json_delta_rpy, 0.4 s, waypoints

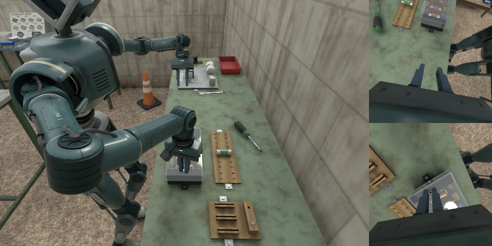R 412 -239 74, 0 -1 -100, -94 34 0, 9. L 393 234 153, 0 -57 -82, -100 0 0, 30. Camera 436 -706 623, -3 80 -61, 100 3 -2

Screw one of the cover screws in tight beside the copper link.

{"right": {"position": {"x": -0.2, "y": -0.1, "z": -1.0}, "rotation": {"roll": 0.0, "pitch": 0.0, "yaw": -0.5}, "grip": 0.22}, "left": {"position": {"x": 0.1, "y": -0.1, "z": -0.1}}}
